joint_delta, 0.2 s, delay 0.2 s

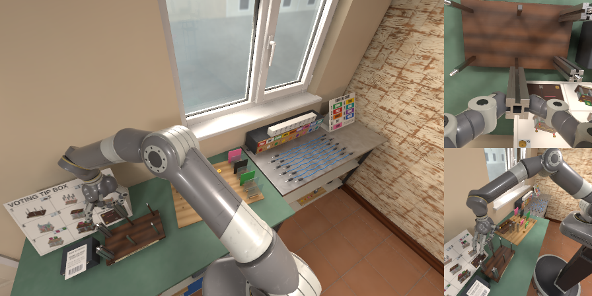R joints -37 53 29 70 -45 73 -62, 465 550 258, -1 2 -100, -32 95 2, 17, tips 0 -22 175, 30 98 176, 0 18 176, -30 94 176. Torso joints 870. Base. Camera 21 144 963, 71 -11 -70, -15 -99 0

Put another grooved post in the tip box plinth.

R499540497507494449529485t500521491i500500500m500468484r500500500 B500500500
